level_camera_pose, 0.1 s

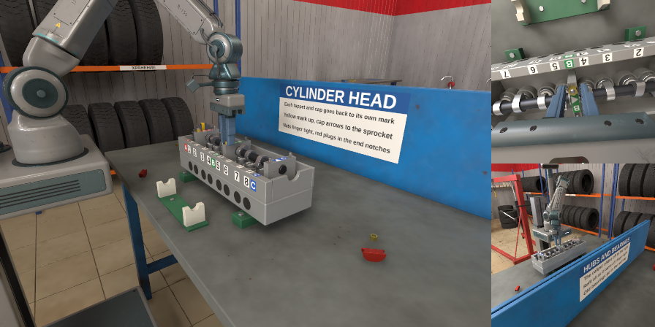R -49 193 721, 0 100 1, -51 0 86, 23. Base. Camera 1156, 0 34 94, 100 1 0
R488548430500600501449500586023 B500500500

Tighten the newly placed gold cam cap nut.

R488548430500600500449500586028
